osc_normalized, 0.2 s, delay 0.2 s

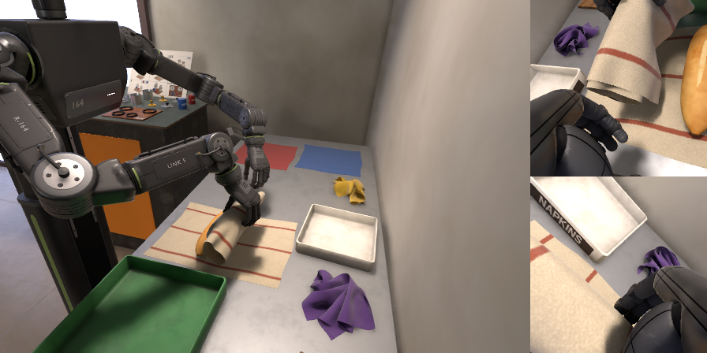R 550 -50 924, -17 0 -99, 99 0 -17, 55, tips 14 -11 103, 17 58 106, 3 56 106, -11 53 102, -23 50 92. L 501 152 912, -26 0 -97, -69 70 18, 32, tips 13 -17 104, 17 -61 105, 3 -62 106, -10 -63 102, -23 -64 92. Base. Camera 755 -643 1383, -22 85 -48, 97 26 3

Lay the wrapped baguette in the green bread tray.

[-0.013, -0.223, 0.018, 0.000, 0.000, 0.000, 0.00, 0.000, 0.000, 0.000, 0.000, 0.000, 0.000, 0.000, 0.000, 0.000, 0.000, 0.000, 0.000, 0.000, 0.000, 0.000, 0.000, 0.000, 0.000, 0.000, 0.000, 0.000, 0.20, 0.000, 0.000, 0.000, 0.000, 0.000, 0.000, 0.000, 0.000, 0.000, 0.000, 0.000, 0.000, 0.000, 0.000, 0.000, 0.000, 0.000, 0.000]
